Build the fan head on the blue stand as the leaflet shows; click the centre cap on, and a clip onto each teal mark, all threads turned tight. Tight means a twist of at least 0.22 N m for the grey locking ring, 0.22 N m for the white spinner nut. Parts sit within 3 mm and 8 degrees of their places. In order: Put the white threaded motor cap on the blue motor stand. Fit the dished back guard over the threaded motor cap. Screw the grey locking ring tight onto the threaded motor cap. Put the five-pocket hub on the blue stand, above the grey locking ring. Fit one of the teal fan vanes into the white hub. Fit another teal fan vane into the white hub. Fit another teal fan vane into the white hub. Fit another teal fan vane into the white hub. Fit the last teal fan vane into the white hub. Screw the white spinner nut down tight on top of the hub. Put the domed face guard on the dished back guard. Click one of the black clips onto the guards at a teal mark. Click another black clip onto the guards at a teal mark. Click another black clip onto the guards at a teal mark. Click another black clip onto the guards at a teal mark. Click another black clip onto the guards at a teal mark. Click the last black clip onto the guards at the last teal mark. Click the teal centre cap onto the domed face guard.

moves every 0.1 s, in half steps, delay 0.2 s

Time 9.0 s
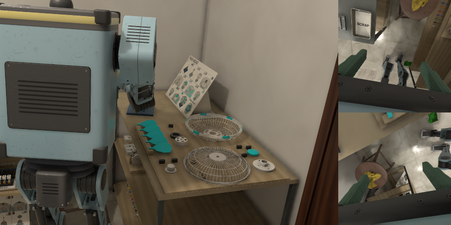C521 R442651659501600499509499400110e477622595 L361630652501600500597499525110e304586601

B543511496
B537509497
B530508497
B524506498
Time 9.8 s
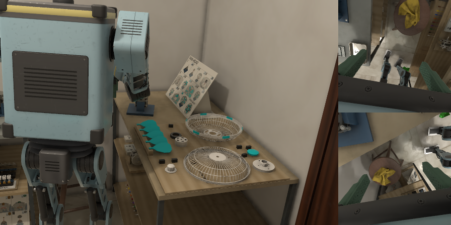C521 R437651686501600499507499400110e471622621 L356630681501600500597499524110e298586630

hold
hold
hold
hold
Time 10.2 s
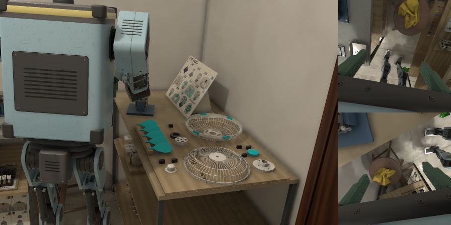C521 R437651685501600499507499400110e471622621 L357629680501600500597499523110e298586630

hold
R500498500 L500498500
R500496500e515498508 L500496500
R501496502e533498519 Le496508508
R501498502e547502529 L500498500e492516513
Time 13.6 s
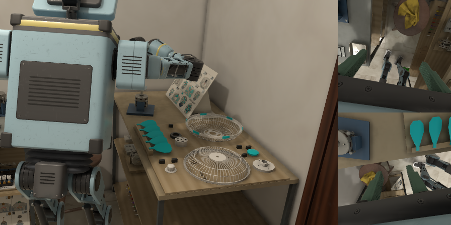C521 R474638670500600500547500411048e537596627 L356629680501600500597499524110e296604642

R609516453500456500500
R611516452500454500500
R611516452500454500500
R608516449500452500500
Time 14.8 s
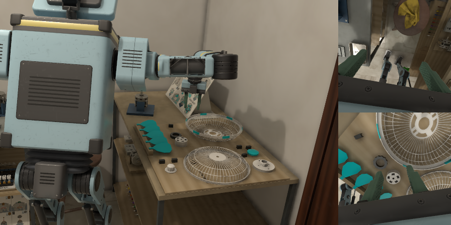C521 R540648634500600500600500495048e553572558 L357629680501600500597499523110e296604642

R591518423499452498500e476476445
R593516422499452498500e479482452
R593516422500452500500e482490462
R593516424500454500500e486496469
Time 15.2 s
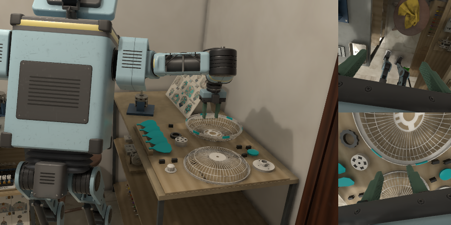C521 R561652617500600500595499531048e548567545 L357629680501600500597499524110e296604642

R593518424499456498500e488502475
R592516425501458497500e492508482
R591516423499460498500e496514487
R593516424499462498500
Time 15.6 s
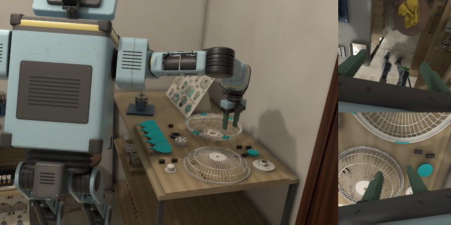C521 R581655601500600501579500561048e546568540 L357629680501600500597499524110e296604642

R592520425500464500500
R586526429500466500500
R575536438499470498500
R555542455499478498500
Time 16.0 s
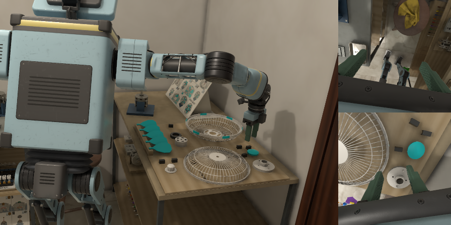C521 R601659584499600501559500580048e547573540 L357629680501600500597499523110e296604642

R530542476499486498500
R510534493
R502518499499498498500
hold
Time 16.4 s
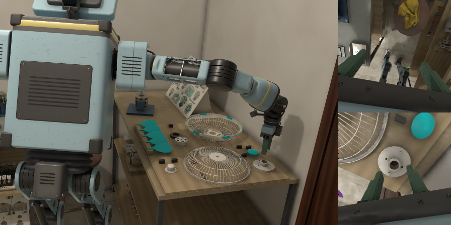C521 R611668576499600501547500588048e549580544 L357629680501600500597499523110e296604642

hold
R499520498500496500500
R499540498500494500500
R500548500500494500500
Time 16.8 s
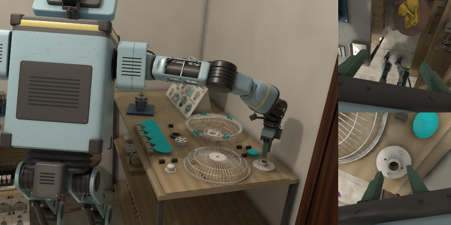C521 R611670576500600501547499588048e550581545 L356629680501600500597499523110e296604642

R500546500500496500500
R499532498
R500518500
R500508500
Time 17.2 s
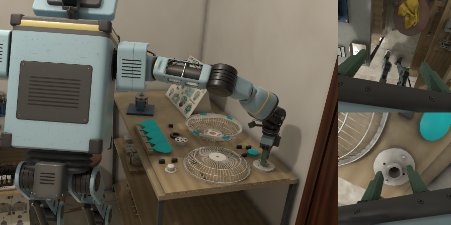C521 R611680576500600501543500590048e551585548 L357629680501600500597499523110e296604642

hold
hold
R500500500500498500460
R499500498500498500460
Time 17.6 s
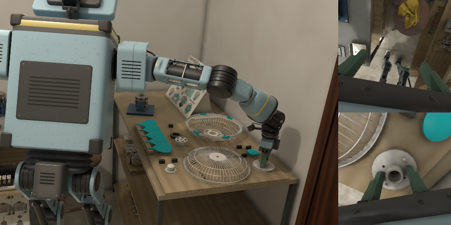C521 R611681576500600501543499590048e551586549 L357629680501600500597499523110e296604642

R499500498500500500460
hold
hold
hold
R500478500
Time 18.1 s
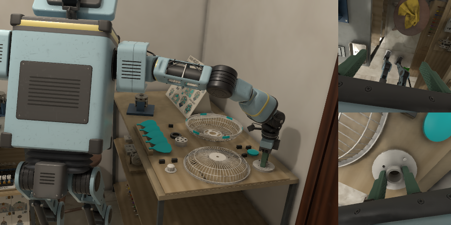C521 R611681575500600501543499590032e551586549 L357629680501600500597499523110e296604642

R499454503
R488438510500498500500
R474432525500492500500
R454440546500488500500
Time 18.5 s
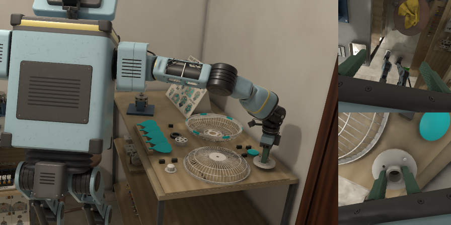C521 R610673576500600501542499591032e550581545 L357629680501600500597499523110e296604642

R433454565501486502500
R420468578501484502500e492476488
R415474584501482502500e497484497
R411478585501482502500e502490508
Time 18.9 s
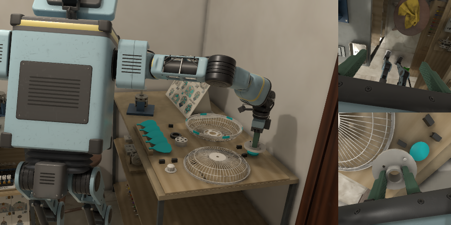C521 R595661592500600501531499595032e547573540 L356629680501600500597499523110e296604642

R411480585500480500500
R413478584500478500500
R413478584501478502500
R413478584499478503500
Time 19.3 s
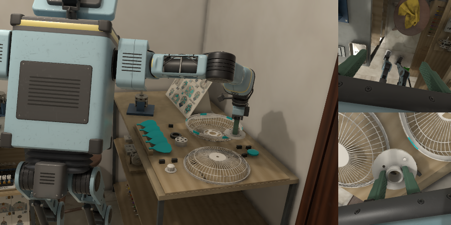C521 R578657608501600501518499598032e548571543 L357629680501600500597499524110e296604642

R413478584499478503500e519520540
R413478584500476500500
R413478584500476500500
R413480584501476502500
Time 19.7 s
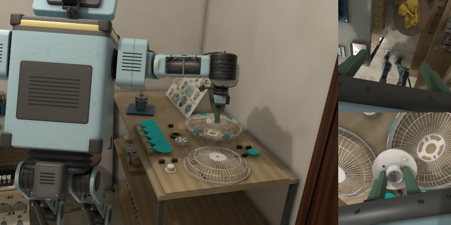C521 R559652626500600500501500600032e552574552 L357629680501600500597499523110e296604642

R413478584501476502500
R413478584500474500500
R413478584500474500500
R413478584501476502500
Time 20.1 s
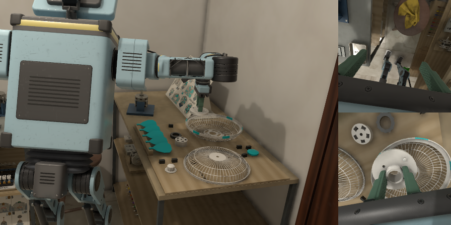C521 R539647644500600500482500598032e555580570 L357629680501600500597499523110e296604642

R413478582501476502500
R413478582500476500500
R413478584500476500500
R413478584500476500500e467520613
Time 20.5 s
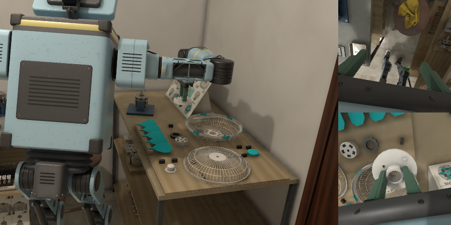C521 R520642662499600500464500593032e554588593 L357629680501600500597499523110e296604642

R413478584502478499500e457512610
R413478584502478499500e450508606
R415480584500478500500
R413484584500480500500 L500502500
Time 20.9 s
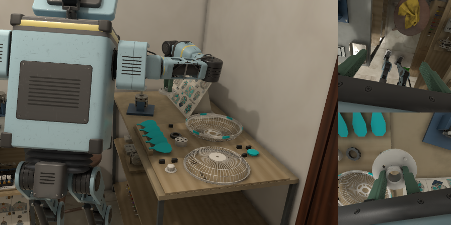C521 R501637681500600500448500586032e545591617 L357629680501600500597499523110e296604642

R411486585503482501500
R411492585503482501500
R413496584502484499500
R422498577502486499500
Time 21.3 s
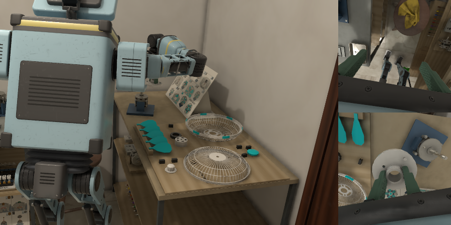C521 R482634699499600500436500577032e528592638 L357629680501600500597499523110e296604642

R433500567502488499500e421488555
R452500549e440488536
R469500533503498501500e459490523
R486502517e480498510
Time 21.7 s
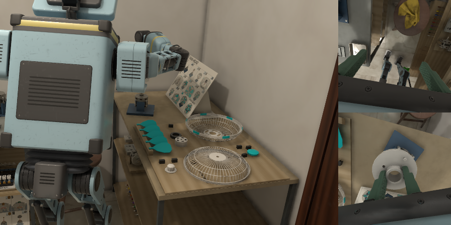C521 R467634713500600500430500572032e510590650 L356629680501600500597499523110e296604642

R497502505
R500498500
hold
hold
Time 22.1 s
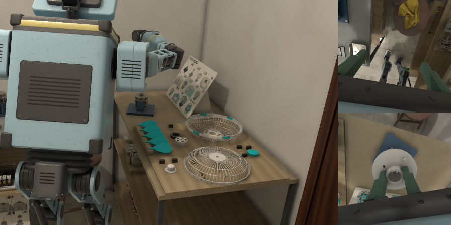C521 R465634716499600501430499571032e508590652 L357629680501600500597499523110e296604642

hold
R513508508
R526516517
R526524517
R516530512
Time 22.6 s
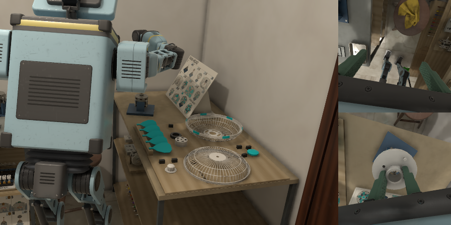C521 R467635717499600501430499571032e508590651 L356629680501600500597499523110e296604642

R508542506
R503550503
R502560499
R500558500502498499500
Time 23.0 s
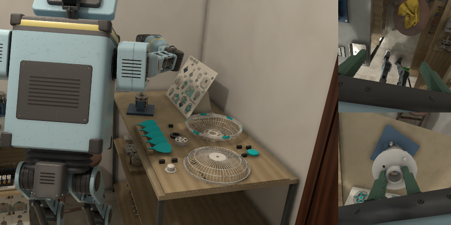C521 R470643719499600500430499571032e507594651 L357629680501600500597499524110e296604642

R500546500
R498526501
R500512500
R500504500
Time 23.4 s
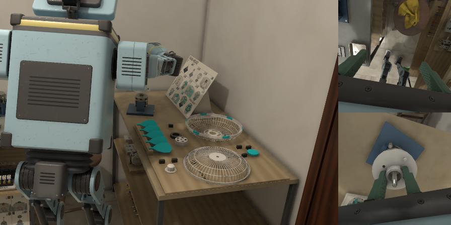C521 R470654719500600501429499571032e507599651 L357629680501600500597499523110e296604642

hold
hold
hold
R500506500
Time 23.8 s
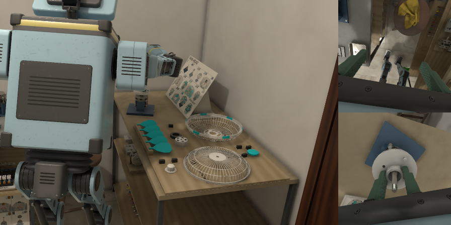C521 R470655719500600501429499571032e507600650 L357629680501600500597499523110e296604642

R499512498
R499512498
R502508499
R500508500
R500510500500502500500
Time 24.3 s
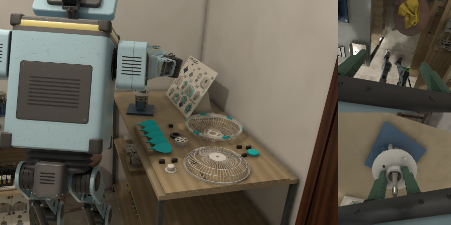C521 R470657719500600501429499571032e507601650 L357629680501600500597499523110e296604642

R500510500
R500512500
hold
hold
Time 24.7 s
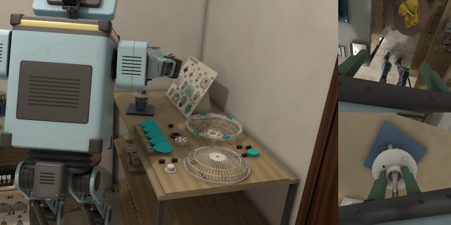C521 R470659719500600501430499571032e507602650 L357629680501600500597499523110e296604642

R500502500500500500515
hold
hold
hold
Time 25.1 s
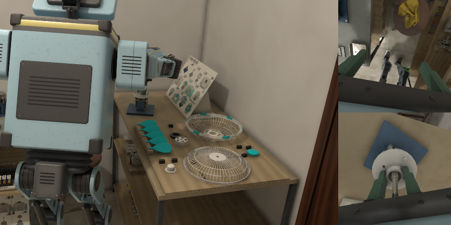C521 R470660719500600501430499571046e506602650 L357629680501600500597499523110e296604642

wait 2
R500476500
R500450500e509470503
R501424502
R501416497498500501476
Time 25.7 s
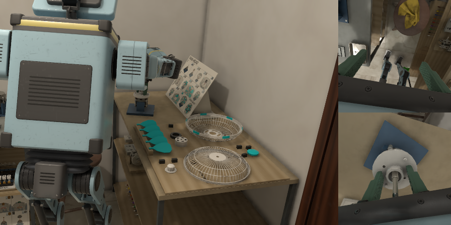C521 R470656719500600501430499571047e507599651 L357629680501600500597499523110e296604642

R512424490498508501500
R530446476497518497500
R557466455494532495500
R578482435492544496500
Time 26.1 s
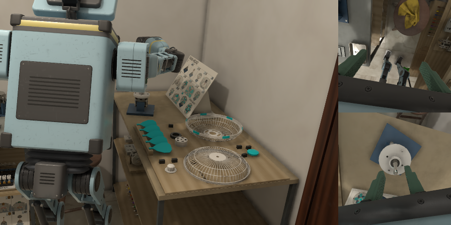C521 R472640717500600500433500574026e511592650 L356629680501600500597499523110e296604642

R592494420488556495500
R597498417486562494500e578496435
R597502415484568497500
R597504415483572499500
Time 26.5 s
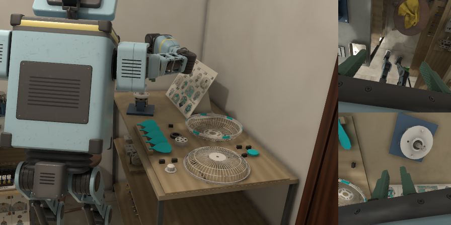C521 R489637703503600494464507593023e528592638 L357629680501600500597499523110e296604642

R595510415481576500500
R595514415482580502500
R590520419483580505500
R588524422483582507500
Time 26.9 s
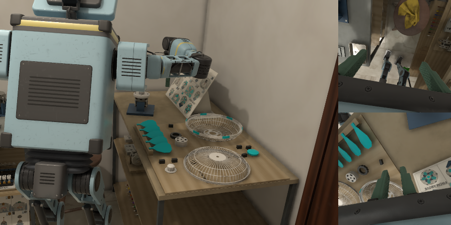C521 R510638684497598482518518597023e543592620 L357629680501600500597499523110e296604642

R588526422484584509500
R587526424487584512500
R588526426490582514500
R590526427490582516500
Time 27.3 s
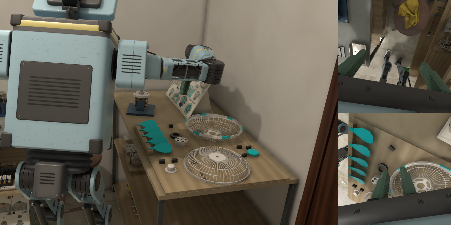C521 R530643667477595479569531565023e552591599 L357629680501600500597499523110e296604642

R589526430495582516500
R591526429497582516500
R591526431500578515500
R594526432503574516500e496470428
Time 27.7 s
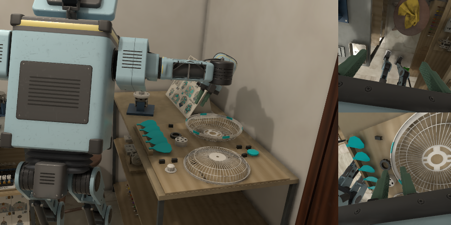C521 R549649651457590495589543511023e556583578 L357629680501600500597499523110e296604642

R594526432504570513500
R596526432506568513500
R596532432506562511500
R593536435507556508500
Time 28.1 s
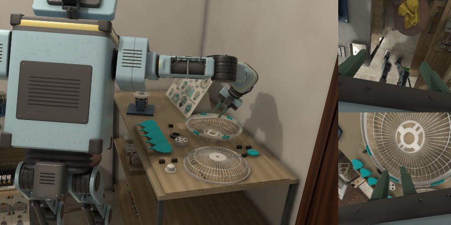C521 R570655637451584523577554465023e555578565 L357629680501600500597499523110e296604642

R572544450506544506500e499520492
R552548465506534505500e501532496
R525542486503518501500e501526504
R507530496500506500500
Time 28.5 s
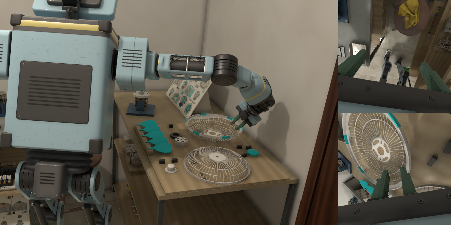C521 R588664624459580544554561442023e555582563 L357629680501600500597499523110e296604642

R501516502
hold
hold
hold
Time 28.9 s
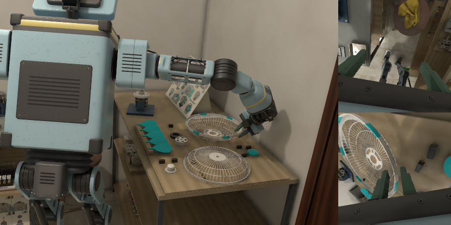C521 R590669623461579547550561439023e555584565 L357629680501600500597499523110e296604642

R490516507
R480534517
R476544524
R477542526
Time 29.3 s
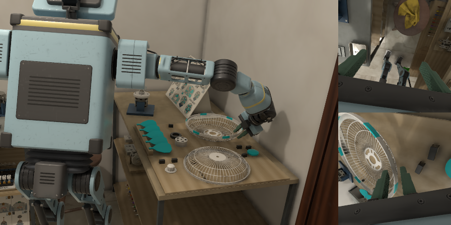C521 R588673625461579547551561439023e555585566 L356629680501600500597499523110e296604642

R483532520
R491520511
R497508503
R498502501
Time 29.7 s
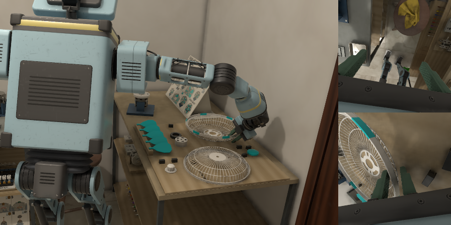C521 R584680629461579547551561439023e555589568 L357629680501600500597499523110e296604642

R500500500
R500500500500500500476
hold
hold
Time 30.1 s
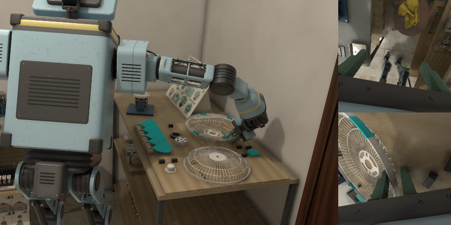C521 R584680629461579547551561439014e555589568 L357629680501600500597499523110e296604642

hold
hold
hold
R500488500
R500474500
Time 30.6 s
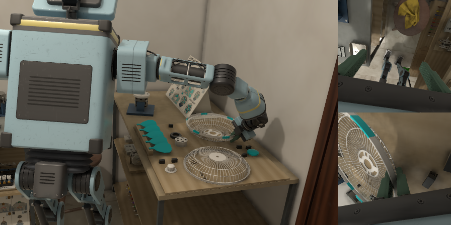C521 R584680629461579547551561439009e555589568 L357629680501600500597499523110e296604642

R498452501
R496432501503500503500
R492426502
R485430505503502501500
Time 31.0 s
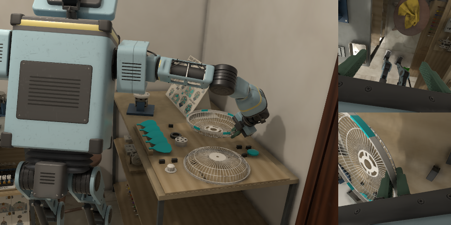C521 R584669629461580546551560439009e554587561 L357629680501600500597499523110e296604642

R466436513503504501500
R447438519503504503500
R427438527503504503500e485484454
R412440532503506503500e484482457
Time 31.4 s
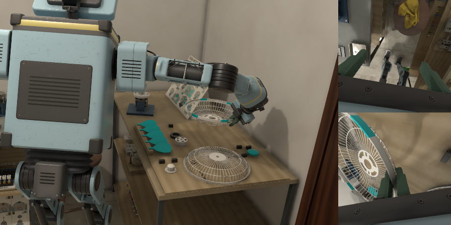C521 R577657632463580547550560438009e552582551 L357629680501600500597499523110e296604642

R401442538503508503500e485476467
R395448540501508504500e489474478
R393452547501508502500e495478491
R394454550503508501500
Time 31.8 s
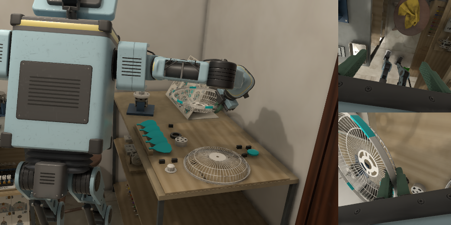C521 R556645639466580550546560434009e549577543 L357629680501600500597499524110e296604642

R394460555503508503500
R395464560501508504500
R398472568501508504500
R401478571503508503500e521514567
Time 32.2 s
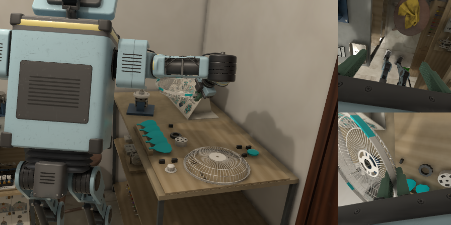C521 R533636651470580552541560431009e550572548 L357629680501600500597499523110e296604642

R400482576503508503500e523532581
R401486578503508501500
R403490577503508501500
R403496577501508504500
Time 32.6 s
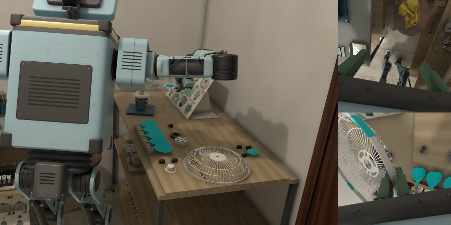C521 R512632667474580554536560429009e555577567 L357629680501600500597499524110e296604642

R405496576501506504500
R412498572503506501500
R424498560
R439498547503502501500
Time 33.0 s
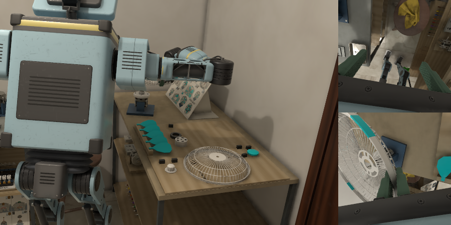C521 R489632685477580556531560427009e554589594 L357629680501600500597499523110e296604642

R458498534503502501500
R475498521e487506531
R488498508e495498512
hold
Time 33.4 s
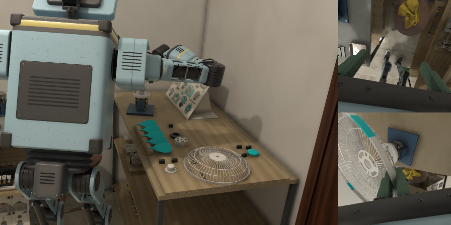C521 R481632692477580556530560426009e549594607 L357629680501600500597499523110e296604642

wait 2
R500498500503500501500
hold
R500500500
R500514500
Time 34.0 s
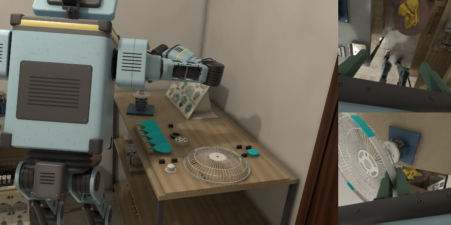C521 R481632692477579556530561427009e549594607 L357629680501600500597499523110e296604642

R501532502502500499500
R500548500
R500556500499498498500
R501556497
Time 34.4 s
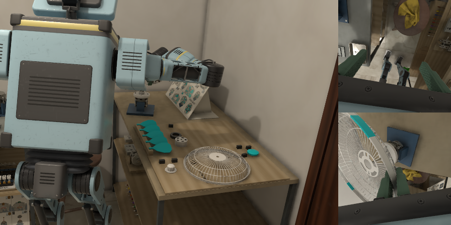C521 R481640692477580556531560426009e549596607 L357629680501600500597499523110e296604642

R502546499501500497500
R500532500
R499520498
hold
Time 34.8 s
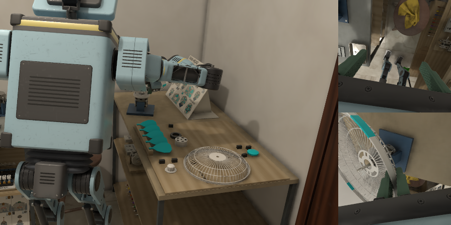C521 R481649692479580555532559426009e548600607 L357629680501600500597499524110e296604642

R500500500
hold
hold
hold
hold
